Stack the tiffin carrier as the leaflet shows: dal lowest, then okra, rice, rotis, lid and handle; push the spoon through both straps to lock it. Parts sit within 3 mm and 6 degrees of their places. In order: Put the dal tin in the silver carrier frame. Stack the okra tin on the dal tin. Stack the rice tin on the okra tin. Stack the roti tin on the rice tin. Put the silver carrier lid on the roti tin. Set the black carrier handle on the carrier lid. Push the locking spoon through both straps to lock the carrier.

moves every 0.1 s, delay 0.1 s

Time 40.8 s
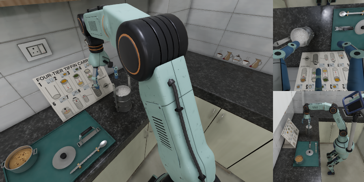C541 R451590372501600501403501476114t500435647i556532647m443532647e503522303

R451516461499505501500
R451518461499505501500
R451520460499504501500
R451521461500504501500
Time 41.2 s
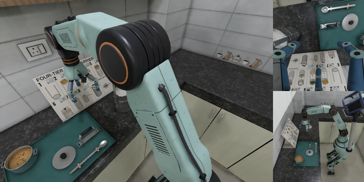C541 R430597355501600501401501484114t500435647i556532647m443532647e494525300

R452521462500505501500
R451522461499505501500
R451522461499504501500
R452521462500504501500
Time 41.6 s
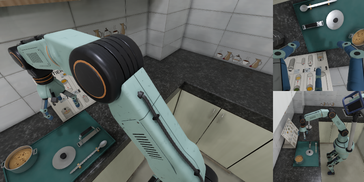C541 R408606338501600501400501491114t500435647i556532647m443532647e481531297

R452521462500505501500
R452522462499505501500
R453522463499504501500
R452525462500504501500
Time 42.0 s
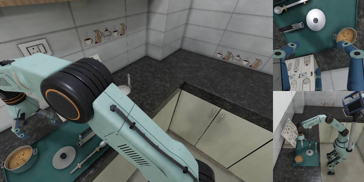C541 R388615322501600500400501498114t500435647i556532647m443532647e466544293

R453528463500505501500
R458531467500504501500
R465535473
R475533481
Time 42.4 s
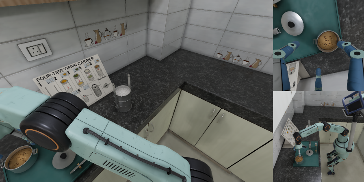C541 R371625308501600500400501503114t500435647i556532647m443532647e454560288

R487526491
R495515497
hold
R500501500
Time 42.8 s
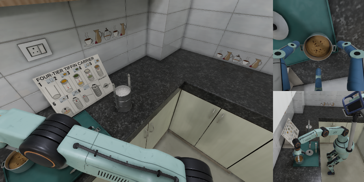C541 R363636303500600500400500504114t500435647i556532647m443532647e448572286

hold
hold
R500506501500501500500
R501512501
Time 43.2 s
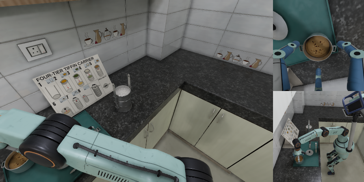C541 R363637303500600500400500503114t500435647i556532647m443532647e448572286

R501519501500501500500
R501522501
R501520501
R500515500
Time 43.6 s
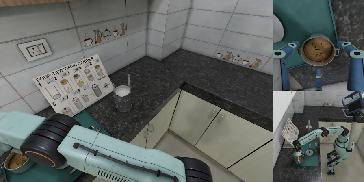C541 R364645303500600500400500505114t500435647i556532647m443532647e448573286

R500508500
hold
hold
hold
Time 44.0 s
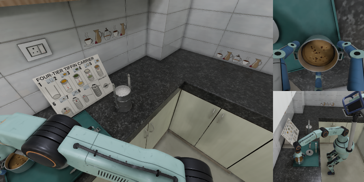C541 R364648303500600500400500505114t500435647i556532647m443532647e448574286

Rt500507500i496498500m504498500
Rt500512500i491495500m510495500
Ri491495500m510495500
Rt500499500i498499500m502499500
Rt500508500i487493500m513491500
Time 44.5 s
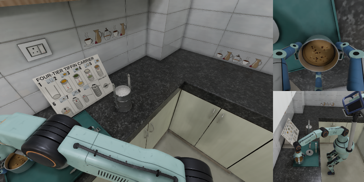C541 R364648303500600500400500505100t500442647i550529647m449529647e448574286

Rt500519499i475485498m526484498
Rt500525497i469482495m532481495
R500499500
R500497500
R500491500t500523498
R500483500
R499470500
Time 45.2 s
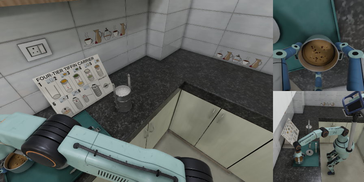C541 R364647303500600500400500505098t500443647i549528647m450529647e448573286

R500457500
R504451504
R511450509
R521455518500499500500
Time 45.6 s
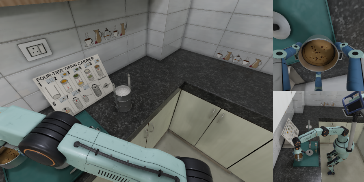C541 R364630304500600500400500505098t500443647i549528647m450529647e449569286

R530457527500498500500
R538463533500496499500
R541470535500494499500
R543475537500494499500
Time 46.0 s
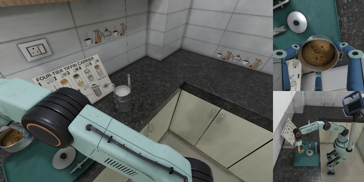C542 R379611316500600500400500500098t500443647i549528647m450529647e464547292

R544477538500494500500
R545479539500494500500
R545479539500494499500
R544479539500494499500m530481495
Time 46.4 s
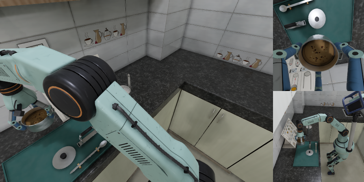C541 R398602332499600500400499491098t500443647i549528647m450529647e478534297

R544479539500494499500
R544480538500494499500
R545480538500494499500
R544480538500494499500
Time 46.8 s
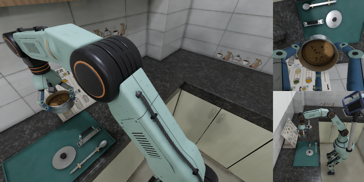C541 R417593349499600500402499482098t500443647i549528647m450528647e490527301

R545481539500495499500
R546484540500495499500
R545487540500494500500
R545491540500495500500i472482495
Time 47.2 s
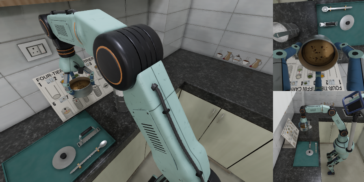C541 R435586364500600500403500474098t500443647i549528647m450528647e496525304

R546494540
R547498541501499499500
R547501539
R543504536
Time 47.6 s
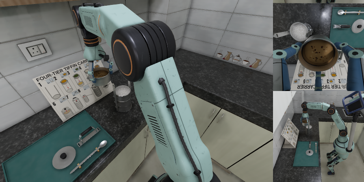C541 R455584381499600500405499470098t500443647i549528647m450528647e503525310

R537505532
R526505523
R516503514
R507502505
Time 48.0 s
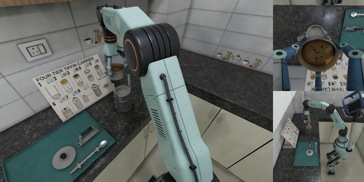C542 R471586395500600500405500469098t500443647i549528647m450528647e507528317

hold
R500499500
hold
R501500499
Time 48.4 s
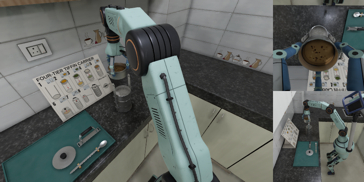C541 R472586396500600500405500469098t500443647i549528647m450528647e508528317

R505503495
R509506492501500501500
R511512490
R510519490
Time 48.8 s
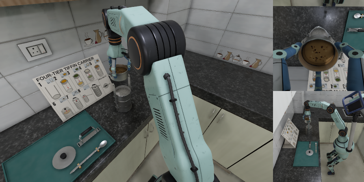C541 R476590393499600501405500469098t500443647i549528647m450528647e510525314

R506522494
R502520498m529481495
R500515500
R500511500
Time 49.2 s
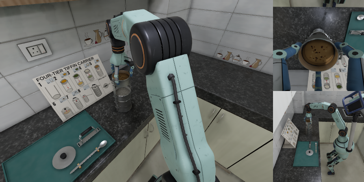C542 R477598392499600501405500470098t500442647i549528647m450528647e510524312

R500506499
hold
R500499500
hold
R500501500
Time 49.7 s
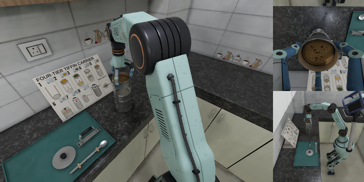C541 R477600392499600501405500469098t500442647i549527647m450528647e510524313

R500506500
R500512500
R500520500
R500525500
